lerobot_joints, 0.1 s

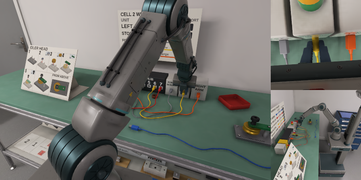R joints 25 41 11 91 -2 22 -14, 692 -181 47, 44 -3 -90, -6 -100 1, 14. Torso joints 481. Base. Camera -127 -187 468, 84 30 -46, 32 -95 -2
{"j1.pos": 25.5, "j2.pos": 41.3, "j3.pos": 10.7, "j4.pos": 91.3, "j5.pos": -1.6, "j6.pos": 22.4, "j7.pos": -14.2, "grip.pos": 12, "t1.pos": 481.4, "forward.pos": 0.0, "left.pos": 0.0, "turn_left.pos": 0.0}

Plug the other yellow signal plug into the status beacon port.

{"j1.pos": 25.8, "j2.pos": 41.1, "j3.pos": 11.0, "j4.pos": 92.1, "j5.pos": -1.5, "j6.pos": 21.6, "j7.pos": -14.5, "grip.pos": 0, "t1.pos": 481.3, "forward.pos": 0.2, "left.pos": 0.0, "turn_left.pos": 0.0}
